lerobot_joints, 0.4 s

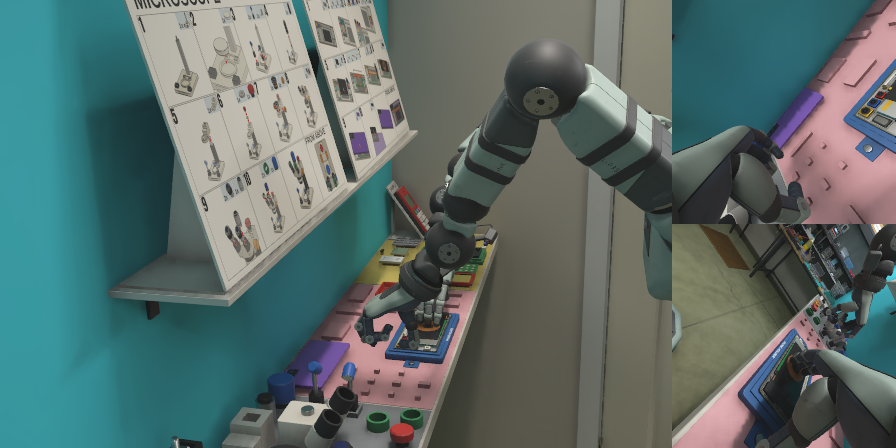R joints 113 30 47 104 17 -19 -101, 465 -50 22, 7 1 -100, -1 100 1, 81, tips 12 -22 97, 18 101 97, 3 101 97, -11 102 95. L joints 141 22 19 123 26 18 -8, 496 201 63, 1 0 -100, -100 -1 -1, 21, tips 13 -16 91, 14 -62 92, 5 -36 62, -9 -34 55. Torso joints 669. Base. Camera 209 1266 591, 31 -91 -28, -95 -31 -5
{"right_j1.pos": 113.4, "right_j2.pos": 29.8, "right_j3.pos": 47.4, "right_j4.pos": 104.0, "right_j5.pos": 17.2, "right_j6.pos": -18.8, "right_j7.pos": -100.8, "right_grip.pos": 100, "right_thumb_x.pos": 12.4, "right_thumb_y.pos": -21.7, "right_thumb_z.pos": 96.6, "right_index_x.pos": 17.6, "right_index_y.pos": 100.9, "right_index_z.pos": 96.9, "right_middle_x.pos": 3.1, "right_middle_y.pos": 101.4, "right_middle_z.pos": 97.2, "right_ring_x.pos": -10.6, "right_ring_y.pos": 101.7, "right_ring_z.pos": 95.0, "left_j1.pos": 140.8, "left_j2.pos": 21.9, "left_j3.pos": 19.5, "left_j4.pos": 123.4, "left_j5.pos": 25.8, "left_j6.pos": 18.1, "left_j7.pos": -8.0, "left_grip.pos": 26, "left_thumb_x.pos": 13.3, "left_thumb_y.pos": -15.8, "left_thumb_z.pos": 90.6, "left_index_x.pos": 13.5, "left_index_y.pos": -62.5, "left_index_z.pos": 91.5, "left_middle_x.pos": 5.4, "left_middle_y.pos": -36.3, "left_middle_z.pos": 61.9, "left_ring_x.pos": -8.6, "left_ring_y.pos": -33.7, "left_ring_z.pos": 55.2, "t1.pos": 669.2, "forward.pos": 0.0, "left.pos": 0.0, "turn_left.pos": 0.0}

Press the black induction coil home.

{"right_j1.pos": 113.9, "right_j2.pos": 29.2, "right_j3.pos": 46.9, "right_j4.pos": 104.0, "right_j5.pos": 17.4, "right_j6.pos": -19.1, "right_j7.pos": -100.2, "right_grip.pos": 100, "right_thumb_x.pos": 12.0, "right_thumb_y.pos": -21.2, "right_thumb_z.pos": 96.7, "right_index_x.pos": 17.5, "right_index_y.pos": 100.9, "right_index_z.pos": 96.9, "right_middle_x.pos": 3.3, "right_middle_y.pos": 100.7, "right_middle_z.pos": 98.4, "right_ring_x.pos": -10.7, "right_ring_y.pos": 102.1, "right_ring_z.pos": 94.7, "left_j1.pos": 140.8, "left_j2.pos": 21.9, "left_j3.pos": 19.4, "left_j4.pos": 123.2, "left_j5.pos": 25.7, "left_j6.pos": 18.0, "left_j7.pos": -8.1, "left_grip.pos": 26, "left_thumb_x.pos": 13.2, "left_thumb_y.pos": -15.8, "left_thumb_z.pos": 90.5, "left_index_x.pos": 13.2, "left_index_y.pos": -62.5, "left_index_z.pos": 91.4, "left_middle_x.pos": 5.5, "left_middle_y.pos": -36.4, "left_middle_z.pos": 62.0, "left_ring_x.pos": -8.6, "left_ring_y.pos": -33.7, "left_ring_z.pos": 55.3, "t1.pos": 668.8, "forward.pos": 0.0, "left.pos": -0.2, "turn_left.pos": 0.0}
